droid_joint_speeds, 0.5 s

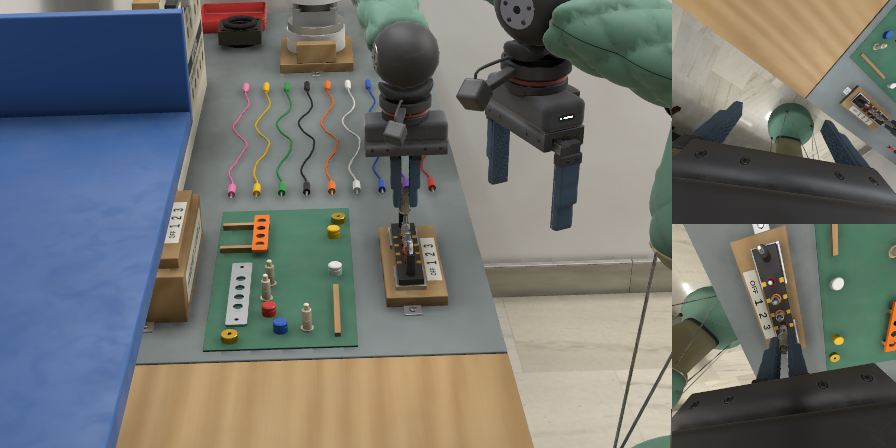R joints 123 45 -113 127 -71 78 8, 589 -136 92, 0 0 -100, 92 -39 0, 11. L joints 120 52 -92 115 -65 102 -115, 630 225 266, 0 0 -100, 0 -100 0, 110. Torso joints 457. Camera 1232 1108 790, -35 -81 -47, -91 41 -2

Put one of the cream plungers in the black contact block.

[-0.02, 0.00, -0.01, 0.01, -0.03, -0.02, 0.01, 0.93, 0.00, 0.00, 0.00, 0.00, 0.00, 0.00, 0.00, 0.00, 0.000]
